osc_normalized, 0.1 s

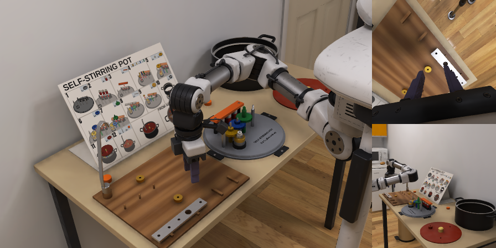R 493 311 125, 0 0 -100, -94 35 0, 44. Base. Camera -193 831 835, 67 -50 -54, -63 -78 -6

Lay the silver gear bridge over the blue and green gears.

[-0.027, 0.063, -0.066, -0.005, 0.000, 0.116, 0.20, 0.000, 0.000, 0.000]
